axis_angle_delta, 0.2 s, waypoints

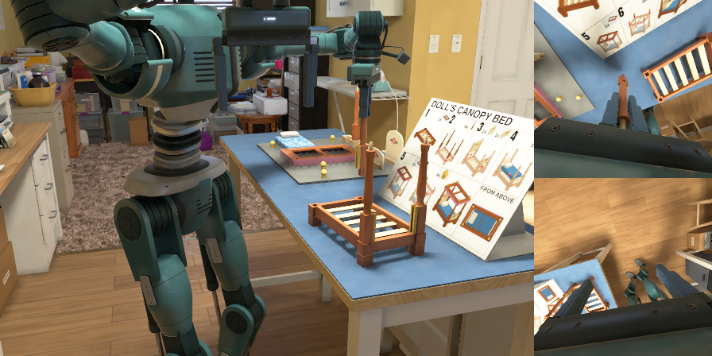R 456 -346 361, 0 0 -100, -72 -70 0, 110. L 385 237 248, 0 1 -100, 13 -99 -1, 16. Base. Camera 811 -925 462, -50 81 -30, 85 52 -1

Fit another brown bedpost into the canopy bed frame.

right position: 0.0 0.0 0.0; rotation: 0.38 0.11 0.92 0.8
left position: 2.8 -7.7 -0.4; rotation: -0.82 -0.01 0.58 0.9; gripper: 0.1
base: 0.0 0.0 0.0
